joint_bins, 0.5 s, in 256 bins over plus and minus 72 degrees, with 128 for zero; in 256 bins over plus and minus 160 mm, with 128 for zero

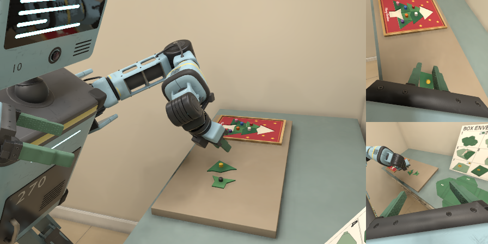R joints 108 54 -14 143 -80 89 43, 352 -169 297, 58 64 -50, 73 -68 -3, 110. L joints 147 42 -113 121 -106 107 136, 497 301 81, 31 60 -74, 89 -45 1, 28. Torso joints 349. Base. Camera 727 -542 522, -35 85 -38, 93 36 -5

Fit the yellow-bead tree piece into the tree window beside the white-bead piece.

127 128 128 128 128 128 128 255 127 109 125 116 145 126 150 65 129 128 128 128
